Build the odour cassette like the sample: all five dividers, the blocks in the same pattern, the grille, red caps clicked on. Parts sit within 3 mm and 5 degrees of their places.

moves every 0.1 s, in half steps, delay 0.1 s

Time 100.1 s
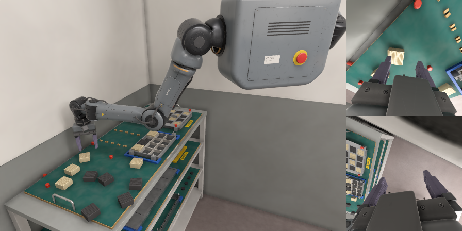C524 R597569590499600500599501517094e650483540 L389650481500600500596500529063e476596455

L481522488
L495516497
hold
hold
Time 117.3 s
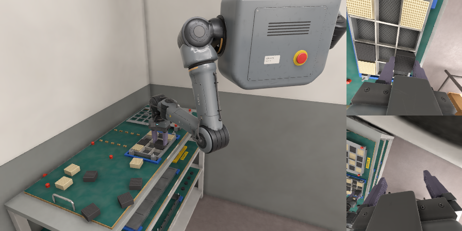C524 R597569590500600500599500517094e650483540 L479652494500600500591500459046e530601420

L500512500
L499520499
L500526500
L500518500
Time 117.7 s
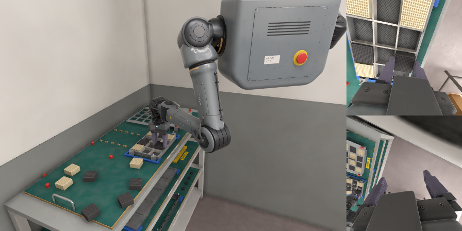C524 R597569590500600500599500517094e650483540 L478657494500600500591500459046e531601420

L500506500
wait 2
L500500500500500500510
L500500500500500500509
hold
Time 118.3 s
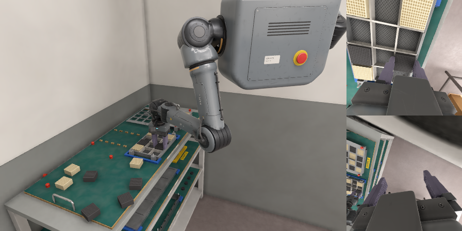C524 R597569590500600500599500517094e650483540 L479658494500600500591500459046e531601420

hold
L500492500
L500482500
L496466498500500500508
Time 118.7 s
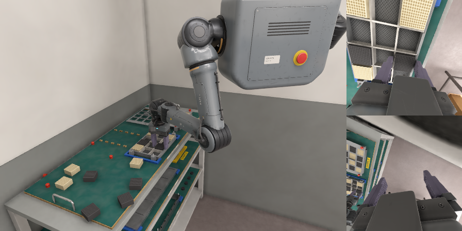C524 R597569590500600500599500517094e650483540 L479657494500600501591500459055e531601420

L488452495
L468452491500496500500
L443466487500494500500
L422482481499492499500
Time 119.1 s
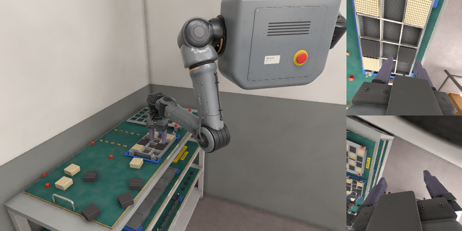C524 R597569590500600500599500517094e650483540 L475648493500600501591501460055e530602421

L408494475497490500500
L406498466499488501500
L409500455500488500500
L417502445500488500500
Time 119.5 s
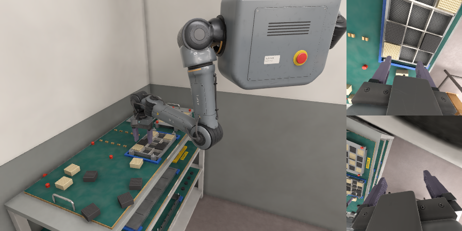C524 R597569590500600500599500517094e650483540 L456645488500600500594500467063e526605432

L420500437500486503500
L422498430500486503500
L424500429499486501500
L425500430499486501500
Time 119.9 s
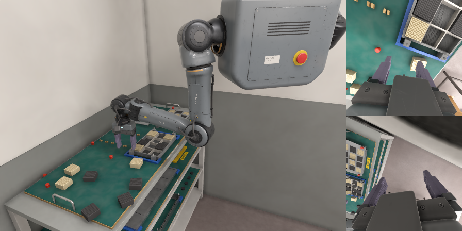C524 R597569590500600500599500517094e650483540 L436646472500600501597500478063e517606440

L426500429499486501500
L426500429499486501500
L425500430500486500500
L426502432500486500500
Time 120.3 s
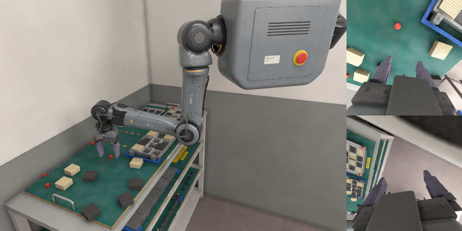C524 R597569590500600500599500517094e650483540 L422646458500600500599500487063e509606442

L434506438499488501500
L451516450499490501500
L469530468499494501500
L484532485499496501500
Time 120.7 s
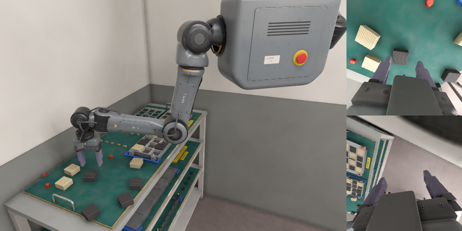C524 R597569590500600500599500517094e650483540 L407648444500600500600500497063e496604442

L495526497
L500516500
hold
L500502500
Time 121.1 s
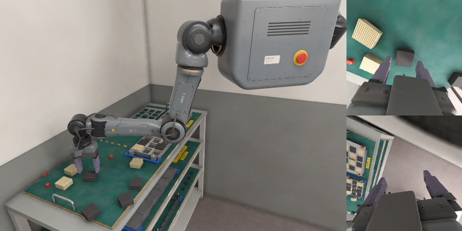C524 R597569590500600500599500517094e650483540 L406653443500600500600500498063e496604443

hold
hold
L500504500
L500510500
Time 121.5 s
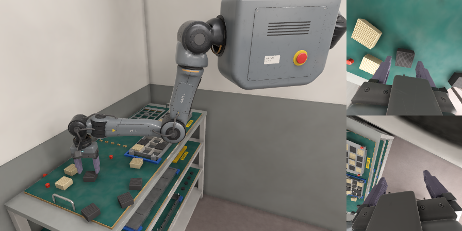C524 R597569590500600500599500517094e650483540 L405654443500600500600500498063e496604443

L503516500
L503520500
L501518499
L500512500
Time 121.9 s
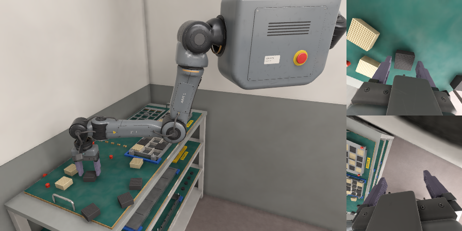C524 R597569590500600500599500517094e650483540 L406657443500600500600500498063e496604443

hold
L500502500
L500500500500500500478
hold
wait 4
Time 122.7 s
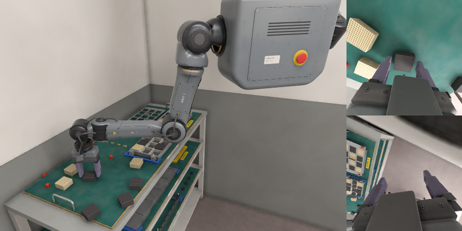C524 R597569590500600500599500517094e650483540 L406658443500600500600500498063e496604443

hold
hold
hold
hold
L500488500500500500493
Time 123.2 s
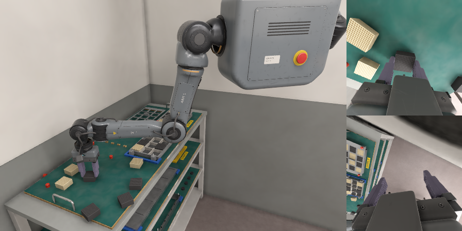C524 R597569590500600500599500517094e650483540 L406658443500600500600500498046e496604443

L500472500500500500504
L504454504
L510444515501502499500
L528454537501506499500
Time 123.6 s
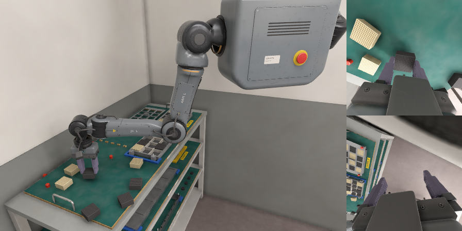C524 R597569590500600500599500517094e650483540 L406652444500600500600500498046e497604443

L542472559500510500500e530506492
L555490574500512500500
L562498582500512500500
L563500586501512499500
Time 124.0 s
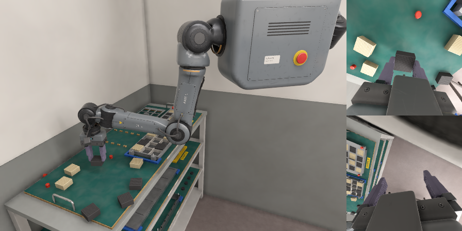C524 R597569590500600500599500517094e650483540 L415645455500600500600500491046e503605441

L563500586501514499500
L562500584500514500500
L562500584500514500500
L562500584501514499500
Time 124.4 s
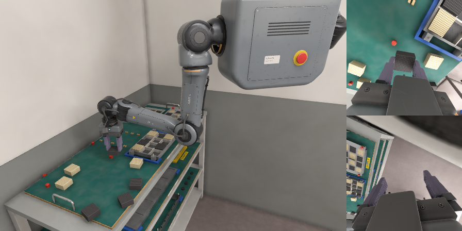C524 R597569590500600500599500517094e650483540 L430645476499600500598501480046e512606440

L563500586501514499500
L563500586501514499500
L563500583501514499500
L562500584500512500500
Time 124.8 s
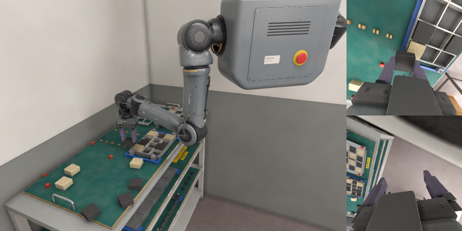C524 R597569590500600500599500517094e650483540 L443645493500600500596500471046e514606440

L562502584500512500500
L554506575501512499500
L546510564501510499500
L532520542500506500500
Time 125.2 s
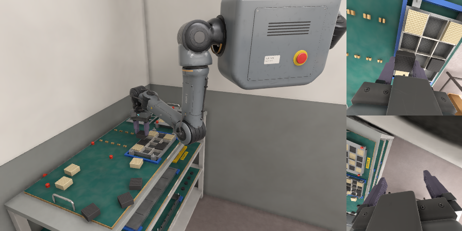C524 R597569590500600500599500517094e650483540 L457646513500600500592500461046e512606443

L516528521500504500500
L505524506
L501516501
L499508499
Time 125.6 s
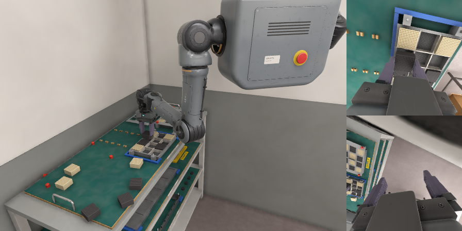C524 R597569590500600500599500517094e650483540 L460651517500600500591500458046e512606444

L499504499
hold
hold
L501500501
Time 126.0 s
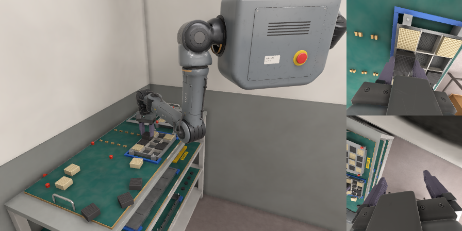C524 R597569590500600500599500517094e650483540 L460652517500600500591500458046e513606444

L500504503
L500508503
L500510500
L501520499
